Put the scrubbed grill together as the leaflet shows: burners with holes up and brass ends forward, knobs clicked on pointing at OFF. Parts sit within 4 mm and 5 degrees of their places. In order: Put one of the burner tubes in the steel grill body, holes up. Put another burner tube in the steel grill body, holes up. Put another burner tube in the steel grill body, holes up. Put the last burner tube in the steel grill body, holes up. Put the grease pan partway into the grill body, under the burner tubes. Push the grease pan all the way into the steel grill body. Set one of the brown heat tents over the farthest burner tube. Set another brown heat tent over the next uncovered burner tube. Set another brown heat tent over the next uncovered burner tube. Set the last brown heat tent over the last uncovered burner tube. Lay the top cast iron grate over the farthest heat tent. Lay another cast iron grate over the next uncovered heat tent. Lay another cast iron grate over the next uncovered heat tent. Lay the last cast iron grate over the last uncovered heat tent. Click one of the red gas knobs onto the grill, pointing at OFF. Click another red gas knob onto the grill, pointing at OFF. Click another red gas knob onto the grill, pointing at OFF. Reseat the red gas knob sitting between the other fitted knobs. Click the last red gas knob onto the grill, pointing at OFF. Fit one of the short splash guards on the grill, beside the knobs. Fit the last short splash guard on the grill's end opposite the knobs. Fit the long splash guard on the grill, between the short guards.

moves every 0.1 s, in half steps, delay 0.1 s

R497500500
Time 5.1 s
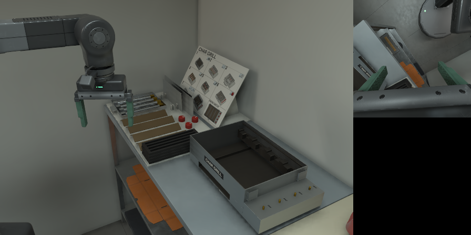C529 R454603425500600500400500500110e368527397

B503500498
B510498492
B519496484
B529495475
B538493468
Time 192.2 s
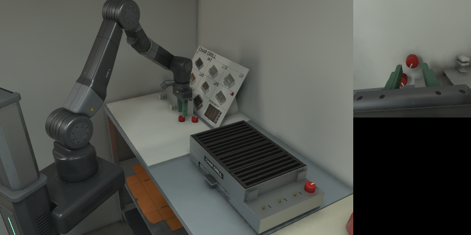C529 R503676574500600499457501590042e451553532

R498534499
R498518499
hold
hold
R498498499502500501460
R498498499500500500460
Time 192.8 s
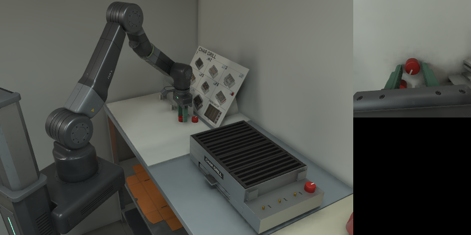C529 R504682574500600499457500590042e453556535

R498498499500500500460
hold
R499498497501500498468
hold
R498498499500500500500
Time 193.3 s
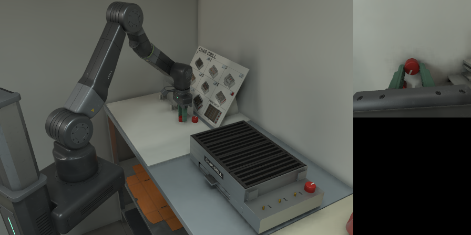C529 R503682574500600500457500590031e453556535

hold
hold
hold
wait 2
R498470499
R498440499
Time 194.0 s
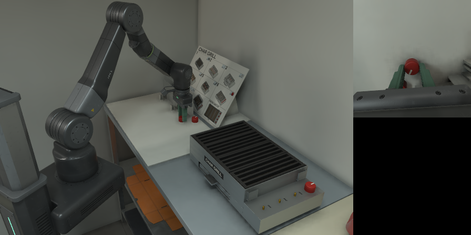C529 R503682573500600500457500590031e453556535

R498418499
R500408496
R511398479500498500500
R523400456500494500500
R540428426500490500500
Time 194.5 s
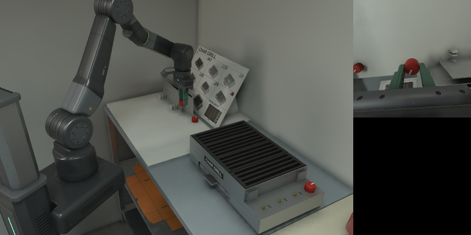C529 R505657570500600500456500590031e446546525

R555462402499488502500
R563486390499488502500
R564494389498486499500
R562498388499486497500
R560498387498486499500
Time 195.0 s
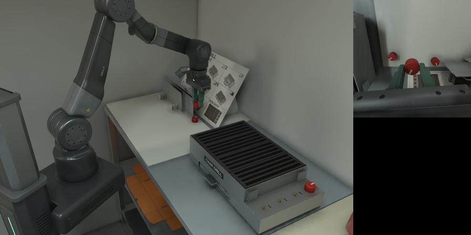C529 R521650543500600500445499584031e450541510

R561498389498486499500
R563500390498486499500
R562500388498486499500
R562498388498486499500
R561496389500486500500
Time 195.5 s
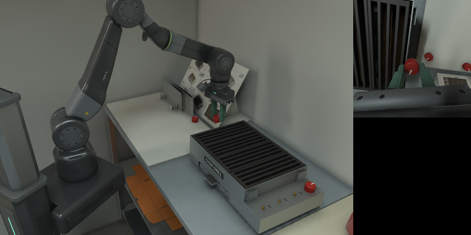C529 R539650512500600500434500575031e460543499

R561496389500488500500
R561498389499488497500
R561498389499486497500
R559498388498486499500
R561498389498486499500
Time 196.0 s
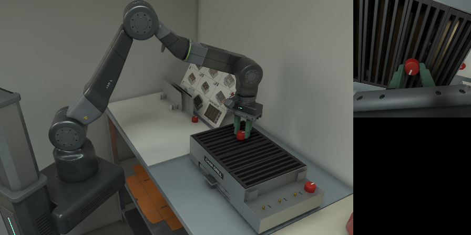C529 R557649481500600501425499566031e472549487

R560498391498486499500
R561496389498486499500
R561496389500486500500
R561498389500486500500
R560502391499486497500
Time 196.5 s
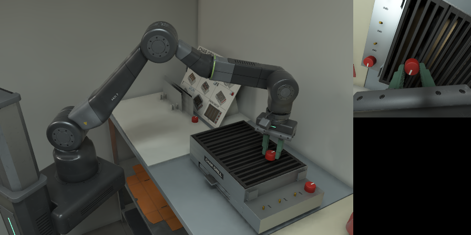C529 R575649450499600500417499555031e487562473

R555508398499488497500
R543526421498490499500
R528546449498494499500
R512552477
R502544494
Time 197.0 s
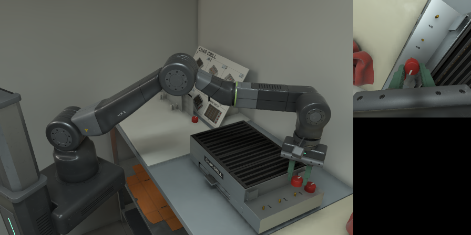C529 R587657429500600500412500547031e500581460

R497524501
R499506502
hold
R497498501
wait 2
R496498502
hold
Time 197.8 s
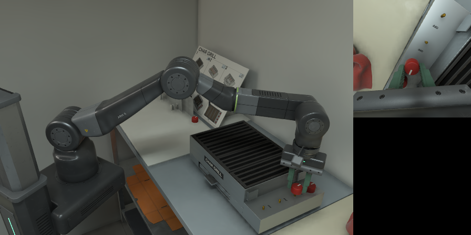C529 R587661428500600500412500548031e501584460

hold
hold
R498506503500502500500
R500514504500504500500
R501516503
R497512501
